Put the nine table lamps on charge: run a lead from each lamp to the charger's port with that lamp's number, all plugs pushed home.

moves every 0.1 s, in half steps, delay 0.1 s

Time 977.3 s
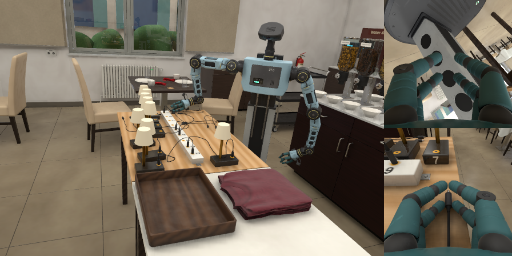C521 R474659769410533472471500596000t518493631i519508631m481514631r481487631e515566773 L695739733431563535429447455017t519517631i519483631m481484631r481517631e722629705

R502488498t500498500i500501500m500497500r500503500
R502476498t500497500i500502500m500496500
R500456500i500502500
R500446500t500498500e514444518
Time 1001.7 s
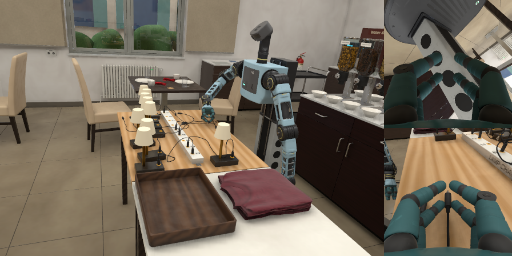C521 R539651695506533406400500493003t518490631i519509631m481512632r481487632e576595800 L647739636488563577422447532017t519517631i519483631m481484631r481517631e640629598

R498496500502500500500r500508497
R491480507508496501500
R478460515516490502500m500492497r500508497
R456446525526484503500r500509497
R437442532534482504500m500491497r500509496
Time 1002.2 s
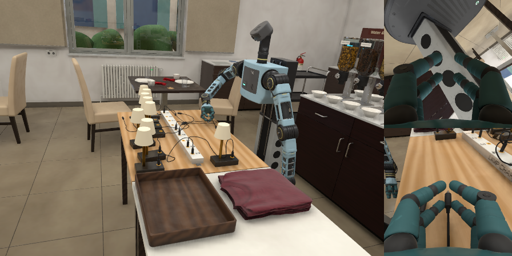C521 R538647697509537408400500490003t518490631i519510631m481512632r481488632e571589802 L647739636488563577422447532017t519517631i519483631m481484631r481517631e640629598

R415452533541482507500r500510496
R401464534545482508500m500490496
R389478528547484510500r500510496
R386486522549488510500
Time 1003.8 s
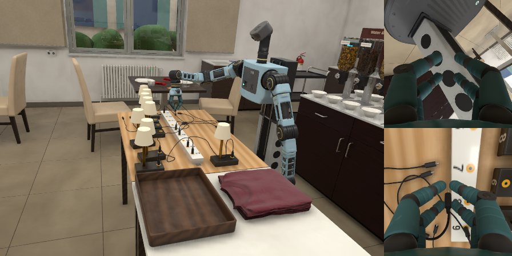C521 R479638707505599486405501469003t518490631i519510631m481512632r481488632e532593764 L647739636488563577422447532017t519517631i519483631m481484631r481517631e640629598

R452486500550498519500
R460492501548500518500
R467506506546500516500m500484493r500516493
R472520511540502515500
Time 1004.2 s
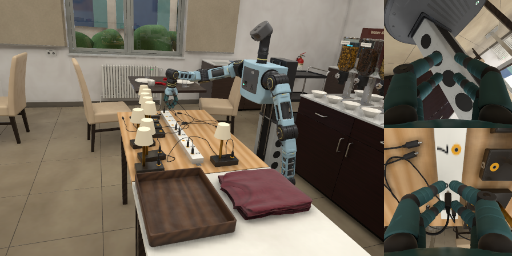C521 R471635708497599513405501469003t518490631i519510631m481512632r481488632e527589753 L647739636488563577422447532017t519517631i519483631m481484631r481517631e640629598

R478534513535500513500
R484542514527500510500r500517493
R493534509517500506500m500483493
R497522506m500483492r500517492
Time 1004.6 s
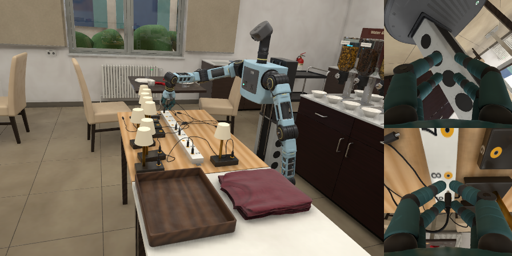C521 R467639710491595529404500470003t518490631i519510631m481512632r481488632e526589748 L647739636488563577422447532017t519517631i519483631m481484631r481517631e640629598

hold
Rm500482492r500518492
hold
hold
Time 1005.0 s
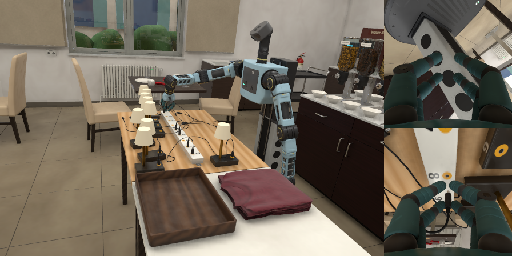C521 R467642711490594533404500470003t518490631i519510631m481512632r481488632e526590747 L647739636488563577422447532017t519517631i519483631m481484631r481517631e640629598

Rr500518491
Rm500481491r500519491
hold
R504500502
Rm500480491
Rr500520490
hold
Rm500480490
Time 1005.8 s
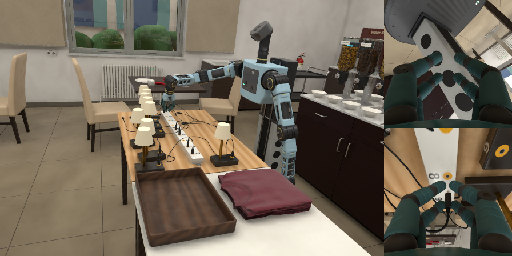C521 R467642711490594533404500470003t518490631i519510631m481512632r481488632e526590747 L647739636488563577422447532017t519517631i519483631m481484631r481517631e640629598

hold
Rm500479490r500521490
R505508495
R508526485r500521489
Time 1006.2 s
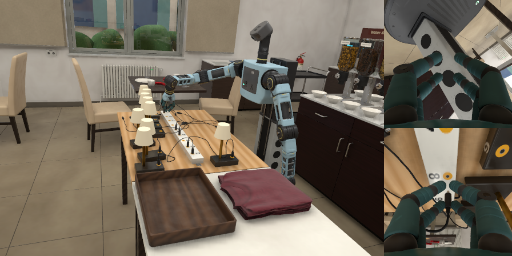C521 R467642711490594533404500470003t518490631i519510631m481512632r481488632e526590747 L647739636488563577422447532017t519517631i519483631m481484631r481517631e640629598

R511538479m500478489
R508536485r500522489
R505526491
R502518498
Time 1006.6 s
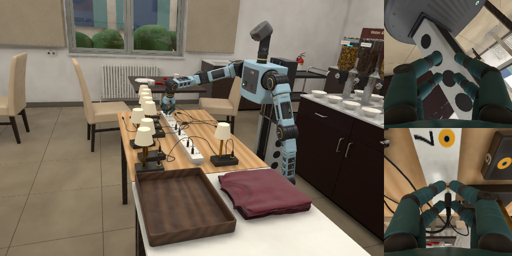C521 R468648708490594533404500470003t518490631i519510631m481512632r481489632e527593745 L647739636488563577422447532017t519517631i519483631m481484631r481517631e640629598

R504512501
R504510502m500477488r500523488
R502508500
hold
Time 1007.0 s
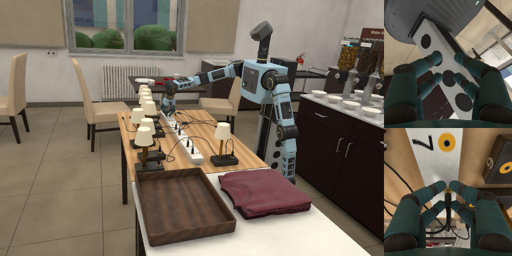C521 R468650708490594533404500470003t518490631i519510631m481511632r481489632e527593745 L647739636488563577422447532017t519517631i519483631m481484631r481517631e640629598

hold
Rm500476488
hold
Rm500476487r500524487
hold
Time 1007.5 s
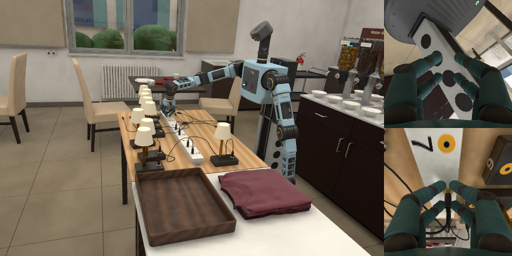C521 R468650708490594533404500470003t518490631i519510631m481511632r481489632e527593744 L647739636488563577422447532017t519517631i519483631m481484631r481517631e640629598

R502504502
R502508502m500475487
R501512504r500525487
R501514504
R501518504
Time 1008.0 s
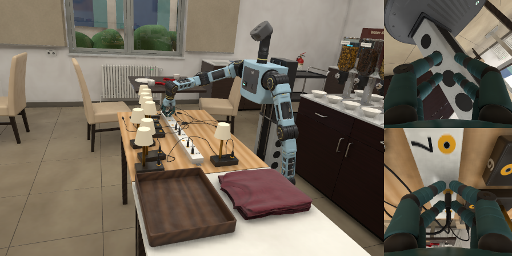C521 R468651708490594533404500470003t518490631i519510631m481511631r481489631e527594744 L647739636488563577422447532017t519517631i519483631m481484631r481517631e640629598

R499520504m500475486r500525486e500500500
R499520504
R499520506m500474486r500526486
hold
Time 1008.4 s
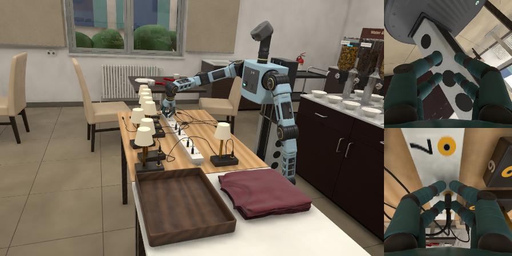C521 R468652708489594534405500470003t518490631i519509631m481511631r481489631e527593744 L647739636488563577422447532017t519517631i519483631m481484631r481517631e640629597

hold
R499510504i500501500
R499504504
R500498502m500473486r500527486
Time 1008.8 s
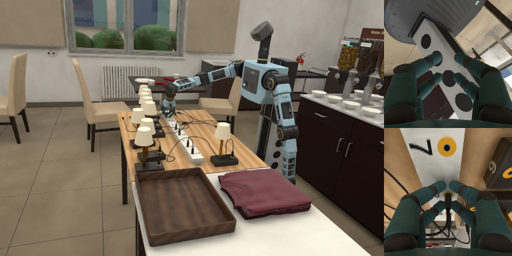C521 R468652708490594533404500470003t518490631i519510631m481511631r481489631e527593744 L647739636488563577422447532017t519517631i519483631m481484631r481517631e640629597

R500494502
R502492502
R502492502
Rr500528485
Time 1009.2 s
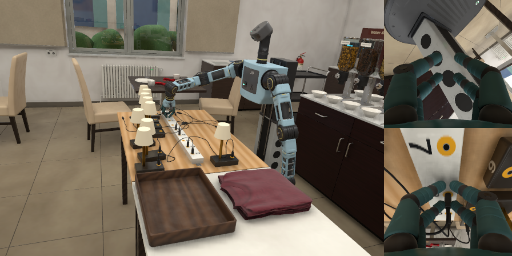C521 R468652708490594533404500470004t518490631i519510631m481511632r481488632e527593744 L647739636488563577422447532017t519517631i519483631m481484631r481517631e640629597

Rm500472485
hold
Rr500528484
Rr500529484
R502496500m500472484
R502500500r500529483
R502502500t500488500i500512500m500483488r500518487
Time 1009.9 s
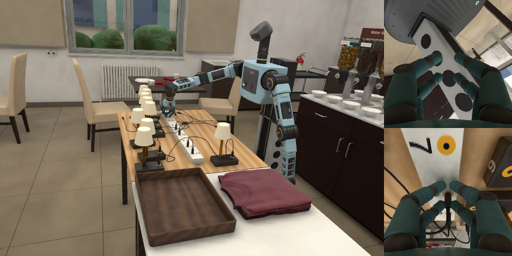C521 R468652708490594533404500470004t518490631i519510631m481511632r481489632e527593745 L647739636488563577422447532017t519517631i519483631m481484631r481517631e640629597

Rt500483500i500517500m500491490r500510489
R502502500m500493491r500507490
Rm500496493r500505493
Rt500495500m500498495r500502495
